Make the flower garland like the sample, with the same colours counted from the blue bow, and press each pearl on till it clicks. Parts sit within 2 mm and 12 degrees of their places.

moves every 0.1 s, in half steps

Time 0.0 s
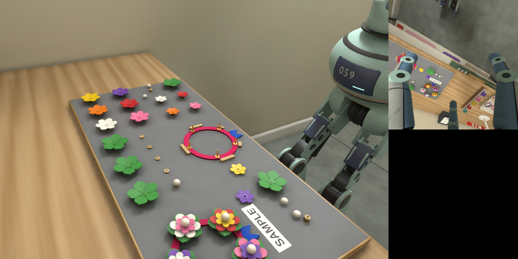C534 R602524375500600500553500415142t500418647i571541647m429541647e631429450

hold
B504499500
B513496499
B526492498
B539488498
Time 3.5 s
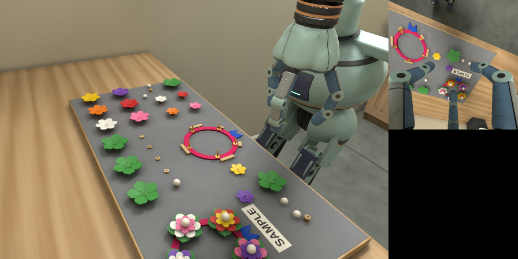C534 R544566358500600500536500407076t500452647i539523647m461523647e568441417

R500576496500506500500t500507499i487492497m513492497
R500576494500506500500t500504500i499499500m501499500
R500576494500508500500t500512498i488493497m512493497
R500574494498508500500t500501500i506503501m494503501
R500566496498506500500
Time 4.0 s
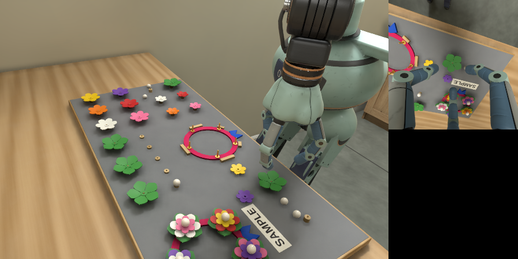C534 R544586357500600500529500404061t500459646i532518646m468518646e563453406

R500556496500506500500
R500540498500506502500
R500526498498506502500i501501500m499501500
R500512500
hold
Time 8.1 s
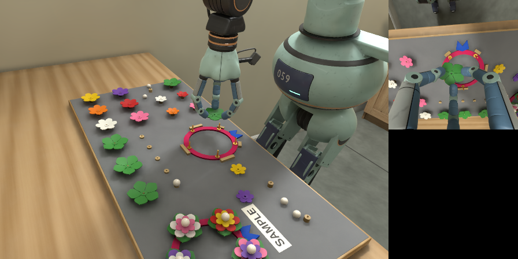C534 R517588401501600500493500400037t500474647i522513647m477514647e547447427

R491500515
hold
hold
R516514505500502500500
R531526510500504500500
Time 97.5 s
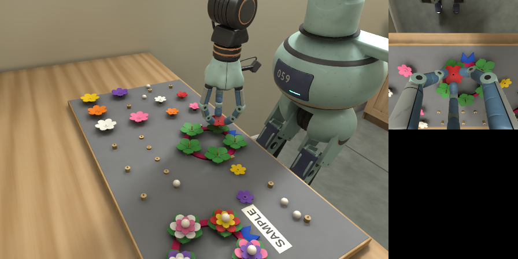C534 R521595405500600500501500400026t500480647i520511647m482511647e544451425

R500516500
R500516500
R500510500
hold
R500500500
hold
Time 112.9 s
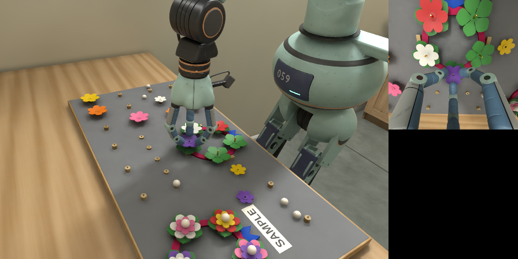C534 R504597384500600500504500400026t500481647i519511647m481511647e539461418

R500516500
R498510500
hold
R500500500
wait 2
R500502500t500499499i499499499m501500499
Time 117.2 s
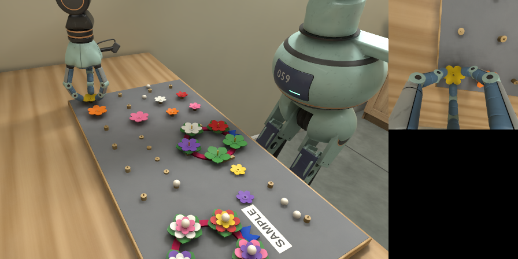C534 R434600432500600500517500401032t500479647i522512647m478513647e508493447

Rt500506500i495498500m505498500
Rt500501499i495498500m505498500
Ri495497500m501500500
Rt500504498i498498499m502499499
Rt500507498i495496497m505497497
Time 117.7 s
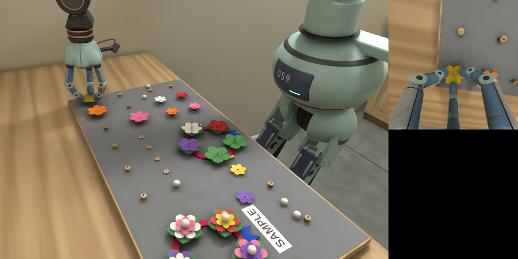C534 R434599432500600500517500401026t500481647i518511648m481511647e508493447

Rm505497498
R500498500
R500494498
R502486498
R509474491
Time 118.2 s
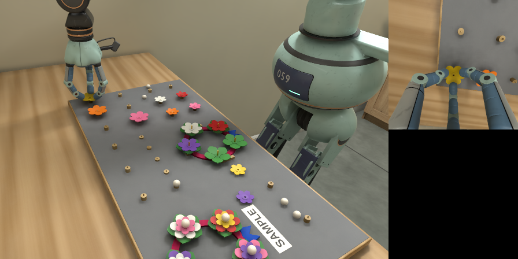C534 R434598432500600500517500401026t500482647i519512647m481511647e509492447

R523466484500502500500
R542464471500504500500
R561468459
R574482448500502500500
R580494444500504498500
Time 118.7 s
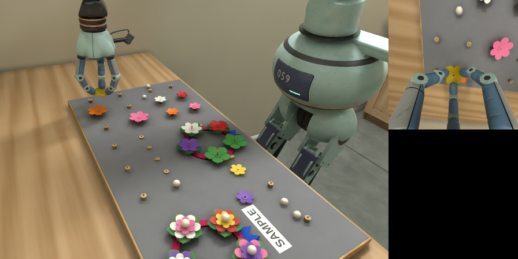C534 R447590423499600500515500401026t500482647i519512647m481512647e516476442

R584500442500504498500
R584500442500504498500
R584500442500504498500
R584500442500504500500
R582500442
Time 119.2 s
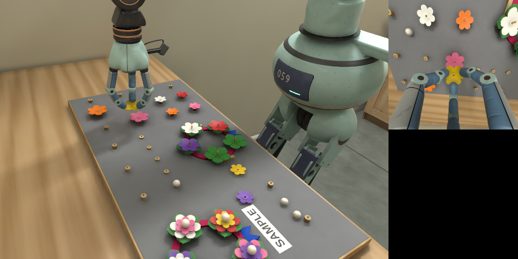C534 R470590408499600500511500401026t500482647i519512647m481512647e526465433

R584500442500502498500
R584502442500504498500
R584500442500504498500
R584500442498504498500
R584500442
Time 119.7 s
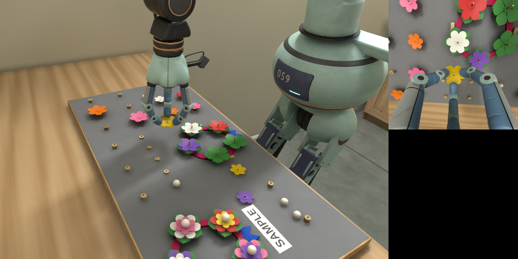C534 R493590392500600500508500400026t500482647i519512647m481512647e536458424

R584502442500504500500
R582500444500504500500
R574500448500504498500
R561500457
R542500471500502498500
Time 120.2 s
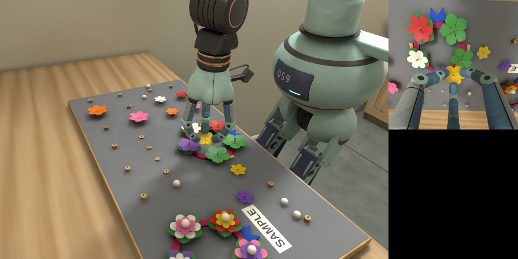C534 R513590378500600500504500400026t500482647i519512647m481512647e546456416

R527500482
R513500491498502500500
hold
hold
hold
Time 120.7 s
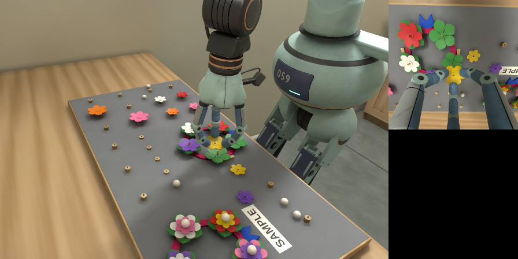C534 R517590375500600500503500400026t500482647i519512647m481512647e548455415

R507510508
R515520513500498500500
R513522511
R506520506
R502518502
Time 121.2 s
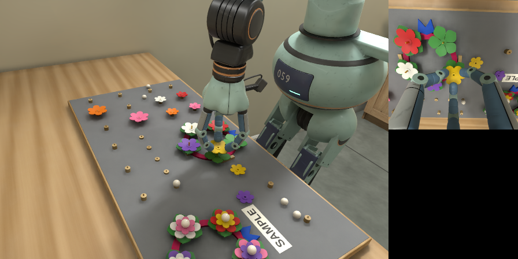C534 R519595378500600500504500400026t500482647i519512647m481512647e547457414

R500516500
R500516498
R500516500
R500510500
hold
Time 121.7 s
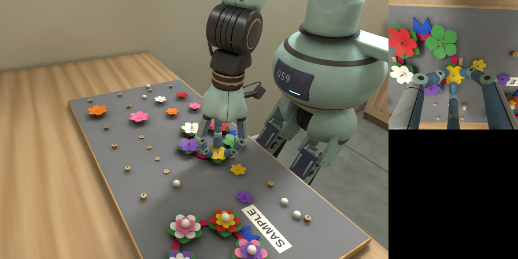C534 R519598377500600500504500400026t500482647i519512647m481512647e546459412

hold
R500502500
Rt500500499i499498499m501499499
Rt500490499i507503499m494503499
R500498500t500483499i512506499m489506499
R500492500t500484500m488507500
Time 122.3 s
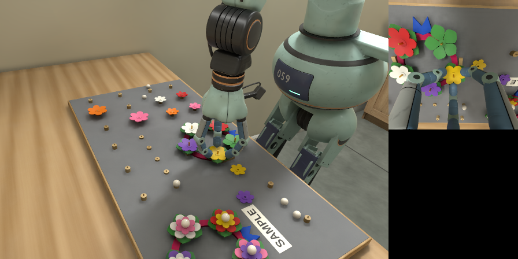C534 R519598377500600500504500400038t500474647i523514646m477514646e546460412

R498482502502498500500
R489472509502492500500m496502500
R475466516500488500500
R456476531500484500500
R439490545500480500500
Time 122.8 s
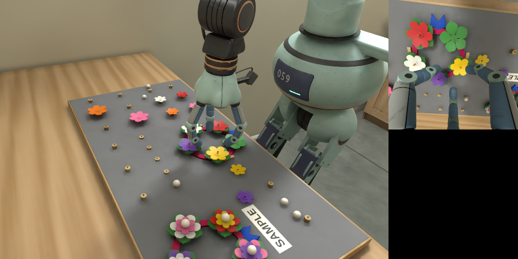C534 R514592381500600500512500401056t500464647i531518646m469518646e545456417

R422498554500478500500
R414498558500478500500
R412500562500478500500
R412500562502478502500
R410500561502478502500
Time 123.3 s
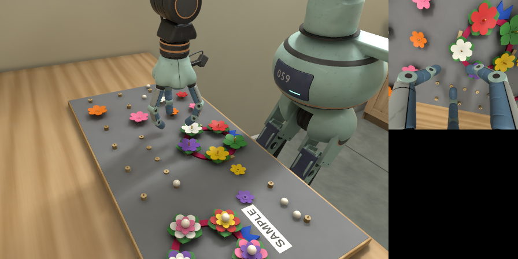C534 R491592397500600500533500405056t500464647i531518646m469518646e534459426

R414504558500478500500
R424508554500478500500
R437512547500478502500
R456514531500482502500
R473514518502486502500
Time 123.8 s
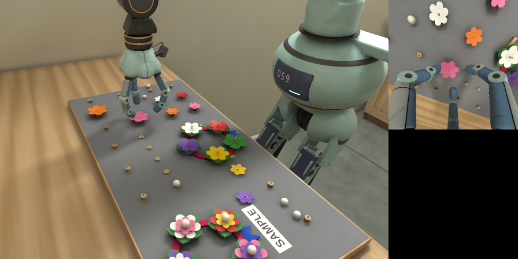C534 R473594410501600499551499414056t500464647i531518646m469518646e525466434

R486508507502492502500
hold
R500500500
hold
Rt500506500i496498500m504498500
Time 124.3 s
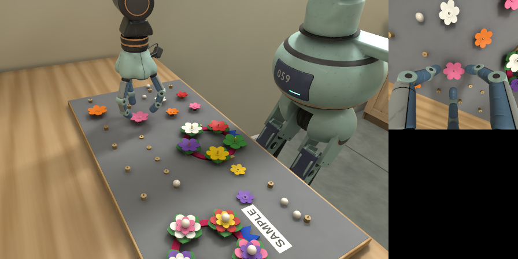C534 R471595411500600500554500416056t500464647i531518646m469518646e524467434

R502508500
R502516500i496498500
R502518500500498500500t500506499i496498500m504498500
R500516498t500506500i496498500m503498500
R500512498i496498500m503498500
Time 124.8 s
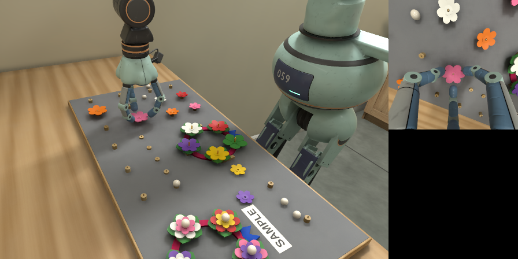C534 R471599411500600500554500416040t500474646i525515646m474515646e523469433

R500506500t500504500i496498500m503498500
Rt500505500i496498500m503498500
Rt500505500i496497500m503498500
Rt500505500i496497500m504498500
Rt500505500i496497500
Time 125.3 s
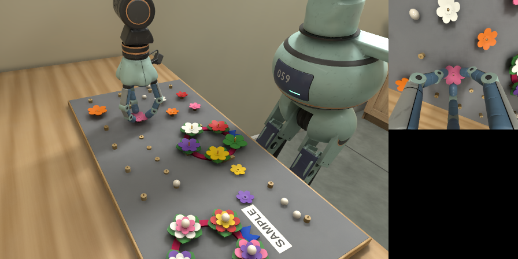C534 R471599411500600500554500416029t500480647i519511646m479512646e523469433

Rt500505500i496498500m504498500
Rt500500499i496497500m503498500
Ri500499499m503498500
Ri500499499m504498500
Rm504498500
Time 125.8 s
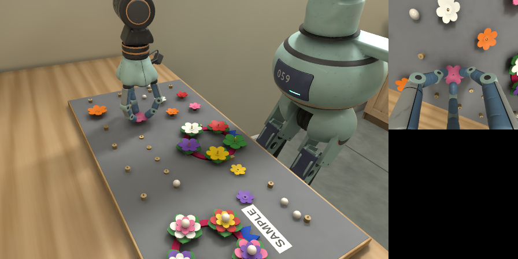C534 R471599411500600500554500416027t500480646i519511647m481511647e523469433

Rm505497500
Rt500502499i496498499m504498498
R500494500t500503499i495497498m504497497
R502486500
R512474495500496500500
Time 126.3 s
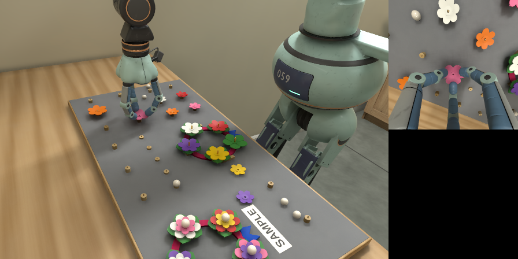C534 R472597411500600500555500416026t500479646i519510647m482510647e523468433

R525466490500490500500i495498498
R547464481500484500500
R564470473500482500500
R578484468500482498500
R588494466500482498500
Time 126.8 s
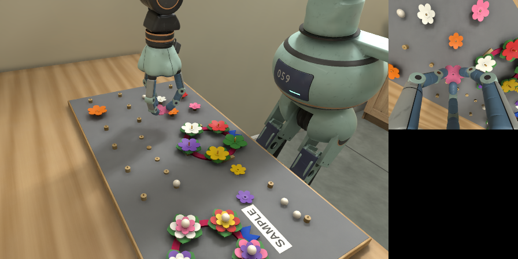C534 R488590404500600500567500425026t500479647i519511647m482510646e532458431

R590500463500482500500
R590500463500484500500
R590502463500484498500
R590502463500482498500
R590500463500482498500
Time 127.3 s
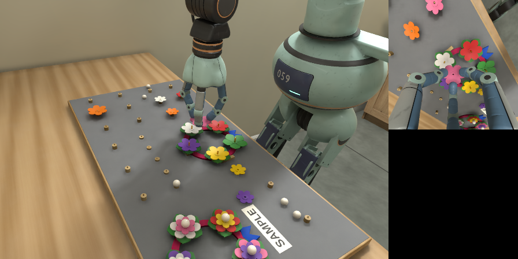C534 R512590394499600500578501438026t500480647i519511647m482510646e543452424

R588500464500482498500
R578500468500482500500
R564500473500482500500
R547500483500484498500
R529500488500488498500
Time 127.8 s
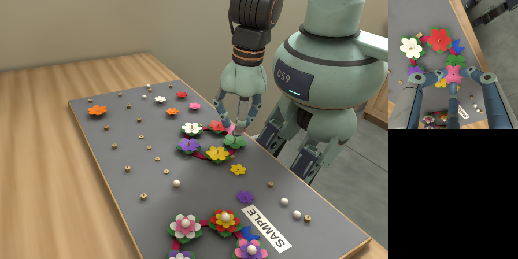C534 R529590388500600501587501450026t500480647i519511647m482510646e552449419

R514500493
R504500498498496500500
hold
hold
R499510510
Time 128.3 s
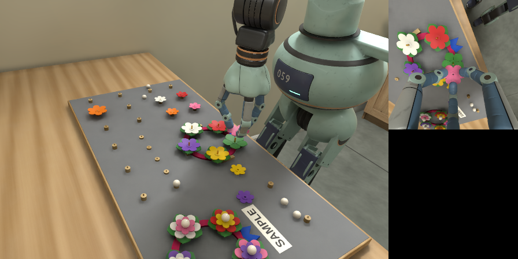C534 R530590387500600500588500453026t500480647i519511647m482510646e553448419

R499520518502502500500
R499522514
R498518506
R498516502
R500516500
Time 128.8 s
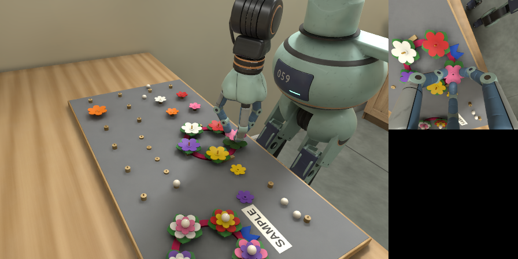C534 R530595390500600501588500452026t500480647i519511647m482510646e550451417

R500518500
R500516500
R500510500
hold
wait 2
R500502500t500505498i493496497m507496497
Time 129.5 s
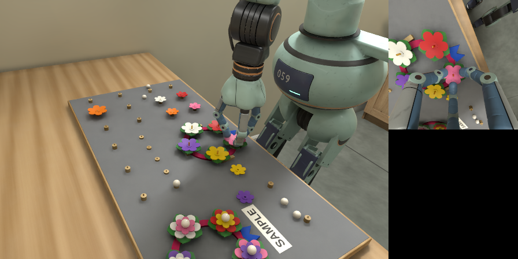C534 R530598390500600500588501452026t500480647i519511647m482510646e549454415

Rt500506498i492496497
hold
R500498500
R500492500t500505498i493496497
R500484500500502500500t500504498i494497497m506497497
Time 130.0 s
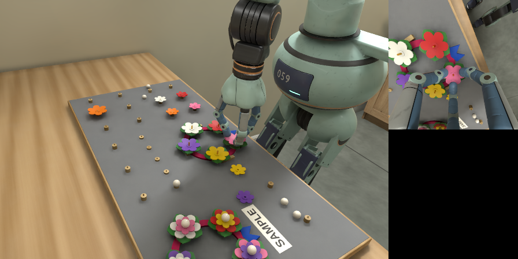C534 R530597390500600500588501452026t500480647i519511647m482510646e549453416

R500472496500510498500i495497498m505497498
R499464490500520498500t500503499i495498498
R499474480498530500500t500504499i494497498m506497498
R500490470500534500500t500505498i492496497m507496497
R499496464500536500500
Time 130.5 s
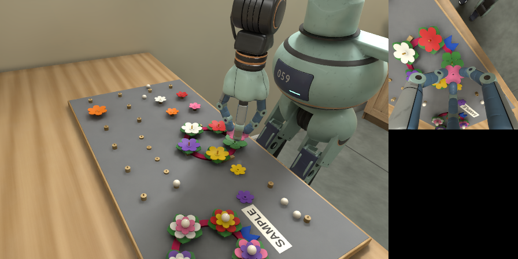C534 R530591385500600500574500433026t500480647i519511647m482510646e552450417

R499498462500536500500t500504498i494497497m506497498
R499500460500536500500t500503499i495498498m505498499
R499502460500536500500
R499502460498536500500
R499502460498536500500i496498498m504498498
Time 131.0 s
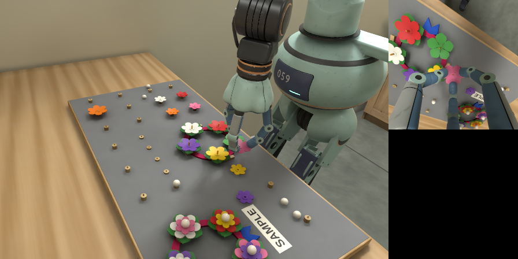C534 R530591374500600500547500412026t500480647i519511647m482510647e553453413

R500506466500536500500t500502499i497498498m503498498
R500508472500534500500i497499499m503499499
R500510478498530500500t500501499i498499499m502499499
R499510488500524500500t500503499i496498498m504498498
R500506496500514500500i495497498m505497498
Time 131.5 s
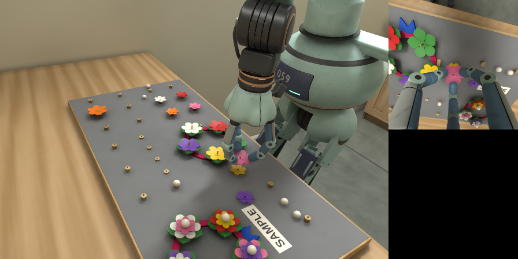C534 R530594368500600500522500403027t500480646i519511647m482510647e553457409

Rt500505498i492496497m508496497
R500500500t500506497i492495496m509495496
Rt500506498i492496497m508496497
R500498500t500505498i493496497m507496497
R500492500t500506498i492495496m508495496
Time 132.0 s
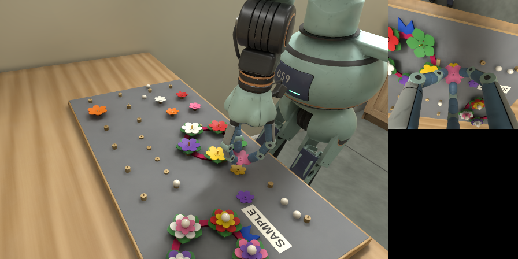C534 R530594368500600500520500402026t500480646i519511647m482510647e553457409

R498486506500502500500
R495484542500510500500t500505498i493496497m508496497
R492484583500520500500m507496497
R491488595500524500500
R492496585500522500500
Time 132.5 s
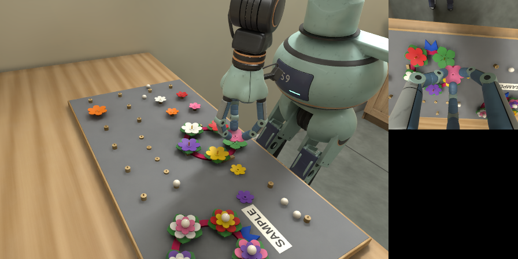C534 R528590384500600500506500400026t500480646i519510647m482510647e552450417

R496500550500514500500
R499500516m507497497
hold
hold
R508510503
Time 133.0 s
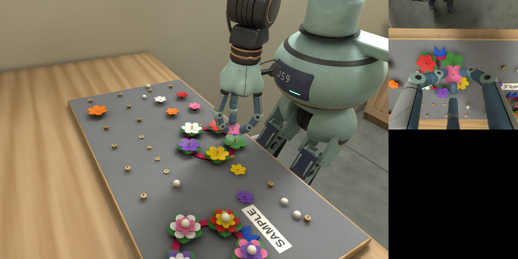C534 R528590389499600500502500400026t500480646i519511647m482510647e551449420

R515520509
R515522507
R508520503
R502516502
R500516500
